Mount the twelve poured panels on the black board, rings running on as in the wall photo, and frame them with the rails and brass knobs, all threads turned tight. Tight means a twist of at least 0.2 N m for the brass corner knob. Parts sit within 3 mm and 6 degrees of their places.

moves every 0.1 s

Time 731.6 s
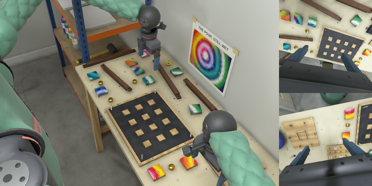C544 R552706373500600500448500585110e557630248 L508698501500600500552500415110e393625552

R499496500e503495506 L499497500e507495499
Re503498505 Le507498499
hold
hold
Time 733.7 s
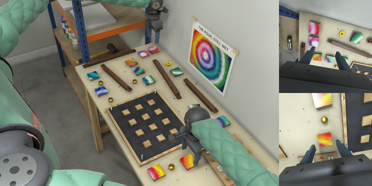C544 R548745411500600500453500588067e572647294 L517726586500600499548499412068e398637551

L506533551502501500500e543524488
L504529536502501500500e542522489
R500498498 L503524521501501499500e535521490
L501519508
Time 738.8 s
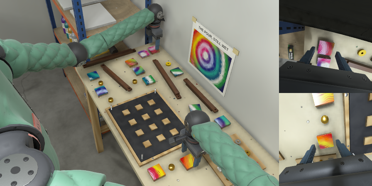C544 R548750411499600500452500588067e572649295 L519750604500600500546500411068e421703523

R500520499 L499519499
R499515499 L499514498
R499510498500500500460 L499508498501499500460
R499504498500500499460 L499502498501500500460
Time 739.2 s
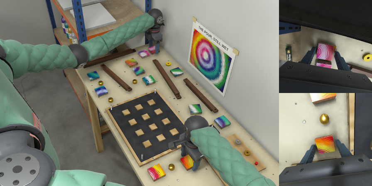C544 R548757411499600499452500588067e572653296 L519756604500600500547500412054e421705522

R500500499501500499460 L499499499500500500460
L499498499500500500490
R500499499500500500490 L500498499500500500490
R499499499500500500490 L500498498500500500490
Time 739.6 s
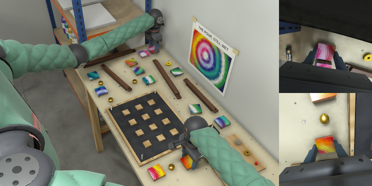C544 R548757411500600500452500588053e572654296 L519756604500600500547500411053e421705522

R499497499500500500490 L499496498
R500487499 L499487498
R500476499500501500500 L499475498500499500500
R500464500500506500500e503483500 L499462492500497500500
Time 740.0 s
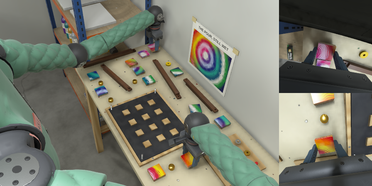C544 R548750411500600500453500588053e572651295 L519749603500600500548500412053e421704522

R500458502500513500500 L499457483500494500500
R501458503500526500500 L500458468500491500500
R501464503500537501500 L501464454500489500500
R501478502500544501500 L501478442499484500500
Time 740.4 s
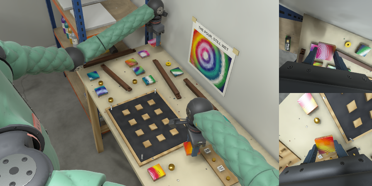C544 R549734413500600500494500600053e572645293 L519733588500600501560500420053e417709521

R501490503500548500500e500506507 L501490436499479500500
R501497503500549499500e500508508 L500498434499477501500
R502498504500549499500 L500499433499476501500e499526475
R501499503501545500500 L500499435500475500500e488513493
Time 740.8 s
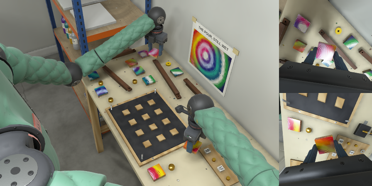C544 R550733415500600500562500578053e572647294 L519732561500600501583500445053e414722510

R500499503501542500500 L500499435500474500500e482504504
R500499503500531500500 L499499435499474500500e484500506
R501498504500520500500 L500500434498473500500e489499504
R500499502500509500500 L500500436498474500500e494499502
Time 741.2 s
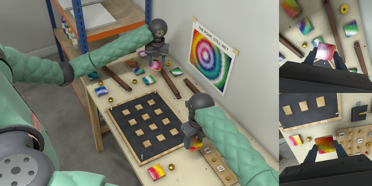C544 R550733416500600500588500547053e572650294 L519732533500600501598500481053e404724511

L500500435499473500500e498500501
L500499434499474500500e502501499
L500499433499475500500e505501498
L500499433499476500500e509500497
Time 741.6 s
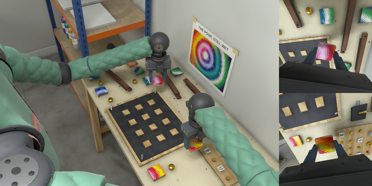C544 R550733416500600500588500547053e572650295 L520732505500600500598500519053e402725512

L501500437499478500500e511499498
L501505441500482500500e511494503
L500510449500487500500e509488509
L500518462499490500500e505485512
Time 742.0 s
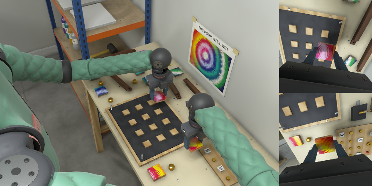C544 R550733416500600500588500547053e572650295 L520736482500600501591500542053e405722513

R499498500 L500522476499492499500e502485514
L499521489499495499500e500486513
L499516498e500493507
L499511500e501499500
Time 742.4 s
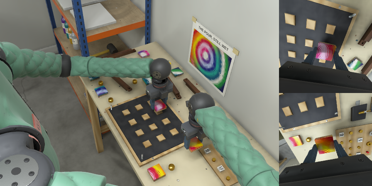C544 R550733416500600500588500547053e572650295 L520744478500600500588500547053e404717519

L499508499
L499503500
hold
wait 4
R499499501 L499500500
